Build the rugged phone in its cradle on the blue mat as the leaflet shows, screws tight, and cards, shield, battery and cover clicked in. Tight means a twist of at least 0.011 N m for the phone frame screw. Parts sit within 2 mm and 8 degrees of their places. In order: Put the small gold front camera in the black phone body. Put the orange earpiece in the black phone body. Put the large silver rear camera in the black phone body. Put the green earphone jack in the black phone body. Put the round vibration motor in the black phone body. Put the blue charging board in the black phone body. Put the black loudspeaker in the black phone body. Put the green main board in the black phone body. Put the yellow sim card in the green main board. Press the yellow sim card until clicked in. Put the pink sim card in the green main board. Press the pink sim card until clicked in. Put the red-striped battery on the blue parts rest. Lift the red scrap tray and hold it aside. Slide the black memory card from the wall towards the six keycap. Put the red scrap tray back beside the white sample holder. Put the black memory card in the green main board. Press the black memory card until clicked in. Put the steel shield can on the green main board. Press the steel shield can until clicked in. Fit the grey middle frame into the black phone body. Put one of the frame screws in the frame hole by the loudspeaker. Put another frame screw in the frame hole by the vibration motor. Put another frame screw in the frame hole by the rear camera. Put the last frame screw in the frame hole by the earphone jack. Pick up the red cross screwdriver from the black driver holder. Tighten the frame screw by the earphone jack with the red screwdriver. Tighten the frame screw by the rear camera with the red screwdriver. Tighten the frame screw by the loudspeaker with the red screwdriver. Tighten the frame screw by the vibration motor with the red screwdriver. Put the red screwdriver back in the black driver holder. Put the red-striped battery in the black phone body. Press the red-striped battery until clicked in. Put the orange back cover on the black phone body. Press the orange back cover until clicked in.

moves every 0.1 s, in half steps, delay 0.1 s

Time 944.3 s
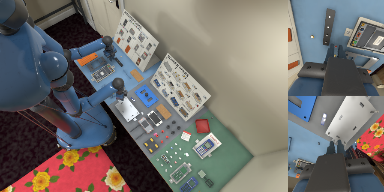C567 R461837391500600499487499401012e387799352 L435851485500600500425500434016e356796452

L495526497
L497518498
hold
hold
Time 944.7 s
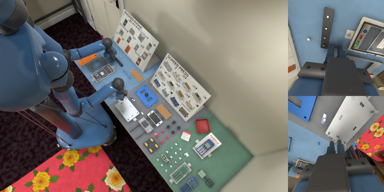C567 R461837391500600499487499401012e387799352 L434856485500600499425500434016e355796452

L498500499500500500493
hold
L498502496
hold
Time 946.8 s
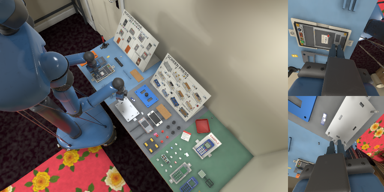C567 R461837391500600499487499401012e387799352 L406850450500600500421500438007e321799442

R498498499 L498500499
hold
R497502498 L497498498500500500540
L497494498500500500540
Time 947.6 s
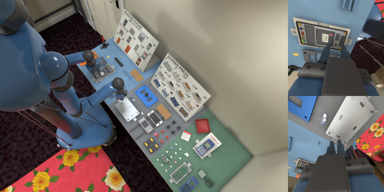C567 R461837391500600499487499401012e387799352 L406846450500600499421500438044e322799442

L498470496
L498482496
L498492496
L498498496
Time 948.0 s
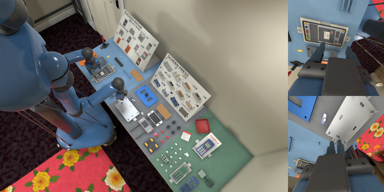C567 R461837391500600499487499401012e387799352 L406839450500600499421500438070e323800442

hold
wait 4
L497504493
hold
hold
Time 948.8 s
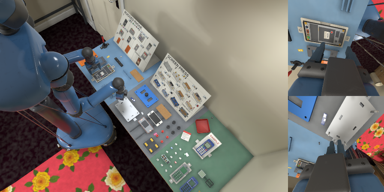C567 R461837391500600499487499401012e387799352 L406838450500600499421500438070e324800442

hold
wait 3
L501504496503480499460
L503506495503456499460
L511510495500434500460
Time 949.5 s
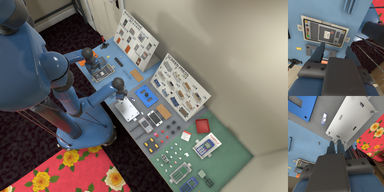C567 R461837391500600499487499401012e387799352 L406839450500600500429500430070e324800442

L516516494500418500500
L522520493500410500460
L524522492500408500472
L526524493500408500500
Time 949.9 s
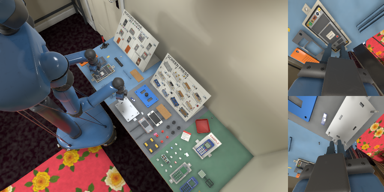C567 R461837391500600499487499401012e387799352 L411842449500600500484500401030e327800442

L526524493500410500500
L519524493500416500500
L509522494501424498500
L502516497501452498500
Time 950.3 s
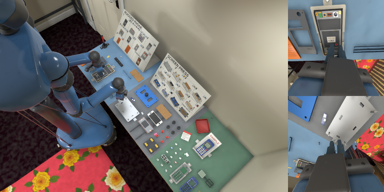C567 R461837391500600499487499401012e387799352 L416847449499600500548500412015e332800442

L497510498500480500500
L497506498500494500500
hold
hold
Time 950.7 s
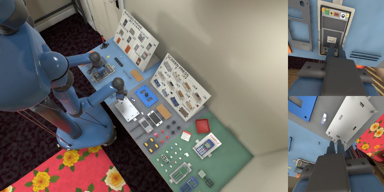C567 R461837391500600499487499401012e387799352 L416849449499600500562500421015e332800442

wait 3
L498506496
L498512496
L498520496
L499526497
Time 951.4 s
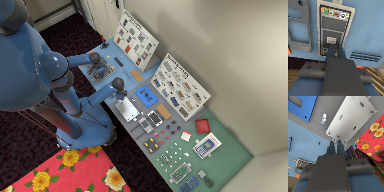C567 R461837391500600499487499401012e387799352 L416850449499600500561500421015e332800442

L499522497
L497514498
hold
L497506498
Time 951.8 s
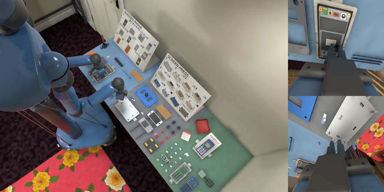C567 R461836391500600499487499401012e387799352 L416854449500600500561500421015e332800442

L497506498500500500494
hold
hold
hold
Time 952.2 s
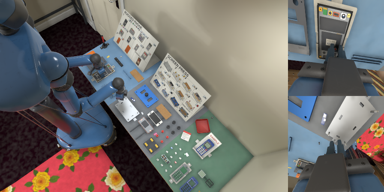C567 R461837391500600499487499401012e387799352 L416854449500600500561500421015e332800442

hold
hold
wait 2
L497500501
L497500501500500500500
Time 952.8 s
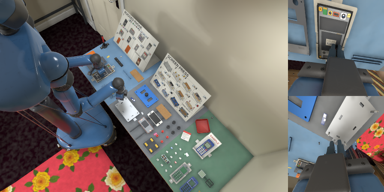C567 R461837391500600499487499401012e387799352 L416854449500600500561500421008e332800442

hold
L498500496
L498500496500500500507
hold
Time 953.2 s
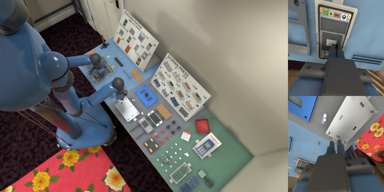C567 R461837391500600499487499401012e387799352 L416853449500600500561500421008e332800442

hold
hold
hold
hold
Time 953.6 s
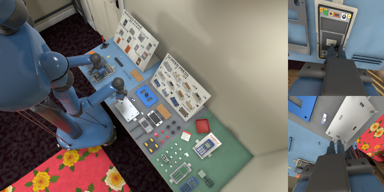C567 R461837391500600499487499401012e387799352 L416853449500600499561500421015e332800443

L496496495
L497492493
L499488494
L498486496
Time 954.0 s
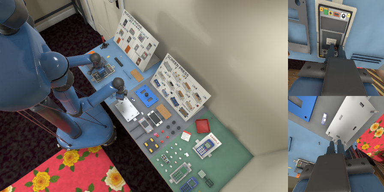C567 R461837391500600499487499401012e387799352 L416852449500600499561500421015e332800442

L497492498
hold
hold
L498502496
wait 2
L499506497503500499500
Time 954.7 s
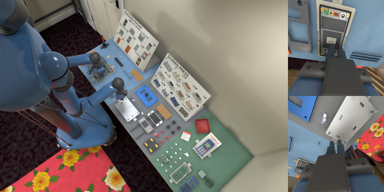C567 R461837391500600499487499401012e387799352 L416850449500600499561500421015e332800442

L499510497
L498516499
L498520499
L498518499
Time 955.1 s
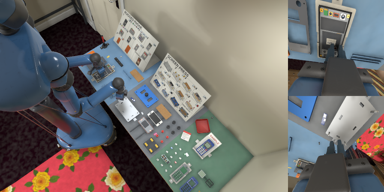C567 R461837391500600499487499401012e387799352 L417852449500600501561501421015e332800442

L499512497
L498506496
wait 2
L498504496500500500494
L498502496
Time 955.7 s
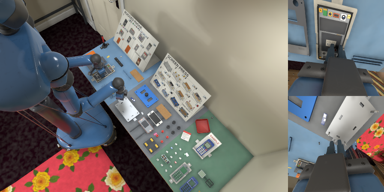C567 R461837391500600499487499401012e387799352 L417854449500600500562500421015e332800442

hold
hold
hold
L497502498
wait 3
L498492496500504500500
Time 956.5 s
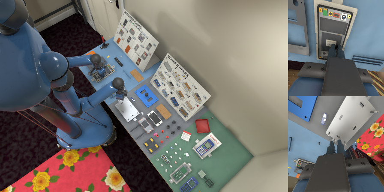C567 R461837391500600499487499401012e387799352 L417854449500600500562500421009e332800442

L498480496500514500500
L495472497500544500500
L487468498500576500500
L471472500500594500500
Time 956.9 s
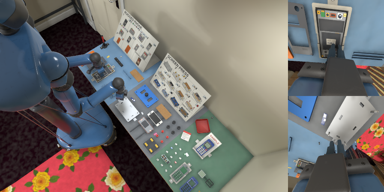C567 R461837391500600499487499401012e387799352 L416850449500600500548500412009e332800442

L458484501500600500500
L457502500501602498500
L462516499500602500500
L475524498502600501500
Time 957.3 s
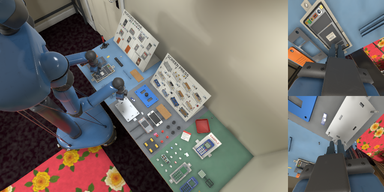C567 R461837391500600499487499401012e387799352 L409846450501600500475500403009e325800442

L489526498500588500500
L496520495500556500500
L498512496500524500500
L498508496500508500500
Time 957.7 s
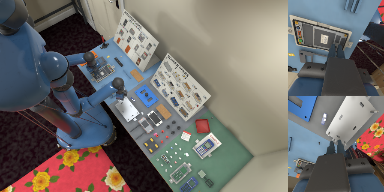C567 R461837391500600499487499401012e387799352 L406851450500600500424500436009e321799442

hold
hold
hold
hold
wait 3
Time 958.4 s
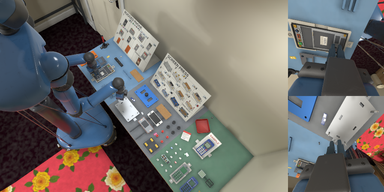C567 R461837391500600499487499401012e387799352 L406851450500600499421500438009e321799442

hold
L497508498
L497512498503500499500
L497514498
L498514496
L498510496
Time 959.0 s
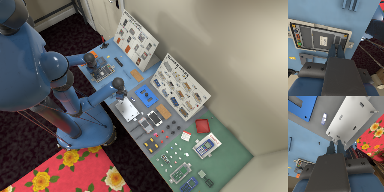C567 R461837391500600499487499401012e387799352 L406853450501600500421501438009e321799442

hold
hold
L498502496500500500504
hold
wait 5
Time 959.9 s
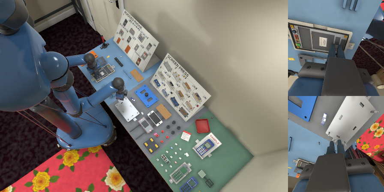C567 R461837391500600499487499401012e387799352 L406854450500600500421500438009e321799442

hold
hold
L498496496
L498490496
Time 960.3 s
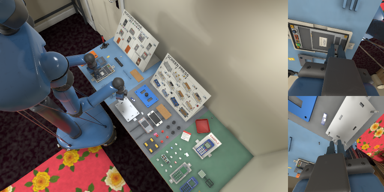C567 R461837391500600499487499401012e387799352 L406854450500600500421500438013e321799442

L497488498
L497490498
hold
hold
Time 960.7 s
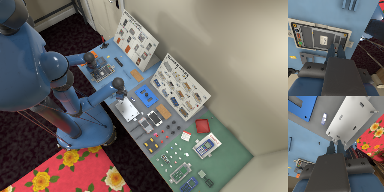C567 R461837391500600499487499401012e387799352 L406851450500600500421501438013e321799442

L498502496
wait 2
R503502499500488500517 L497488498
R512504501500474500500 L493474503500498500500
R524504504500460500500 L484474523500490500500
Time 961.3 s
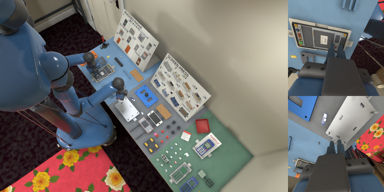C567 R461836391500600499491499400012e388799353 L406850450500600500421501438013e321799442

R537506510500448500500 L472480546500480500500
R549510513500444500500 L461484563500472500500
R559514516500444500500 L454486573502466501500
R560524514501444498500 L451486578502464501500
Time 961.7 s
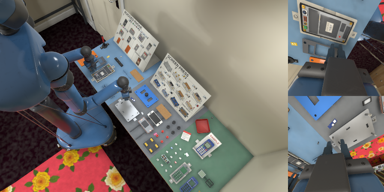C567 R470838394500600499527499404029e395800357 L400844460501600500431500428013e318799440

R554534512501446498500 L450488582500462500500
R533540508500448500500 L449488584500462500500
R515540503500454500500 L450488582502464501500
R504530501501472498500 L454490575502464501500
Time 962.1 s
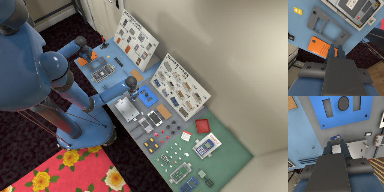C567 R481844397500600499564500423029e405799361 L390840478501600499454500411013e317799434

R498518499501488498500 L457490568502464501500
R497510498 L464492558502468501500
L473496544502476501500
R498502496 L481498528502486501500
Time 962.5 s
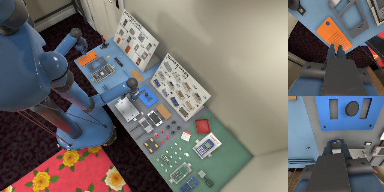C567 R482849398500600500574500433029e405799361 L381838493500600500478500402013e322799433

L488500518
L493502507
hold
L497502498
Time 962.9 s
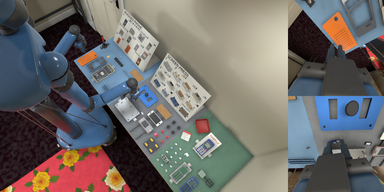C567 R482849398500600500574500432029e405799361 L378837498500600500485500401013e324799434

hold
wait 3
L497504501
hold
L496502499
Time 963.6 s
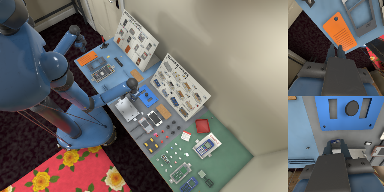C567 R482849398500600500574499432029e405799361 L378837498500600500484500401013e324799434

hold
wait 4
R498508496
R498516496500502500500
R498526496
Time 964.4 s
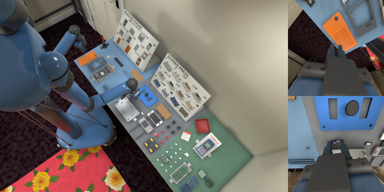C567 R482850397500600500574500432029e405799361 L378837498500600500484500401013e324799434

R498532496
R498528496
R497518498
R497508498
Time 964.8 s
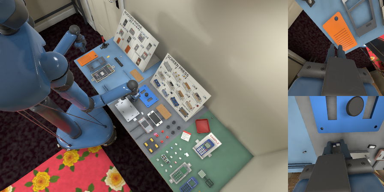C567 R482855397500600499573500432029e404800361 L378837498500600500484500401013e324799434

R497504498
R498502499500500500492
hold
hold
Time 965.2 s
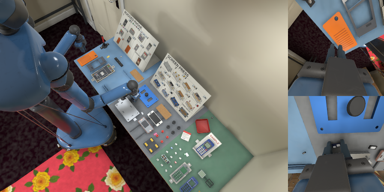C567 R482856397500600499573499432029e404800361 L378837498500600500484500401013e324799434

R498502496
hold
hold
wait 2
R497484498
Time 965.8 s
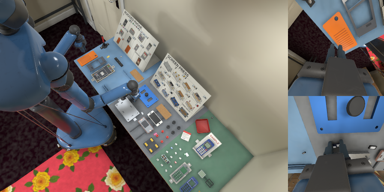C567 R482856397500600499573499432023e404800361 L378837498500600500484500401013e324799434

R496466499
R491450503
R482440509500502500500
R460440524500504500500
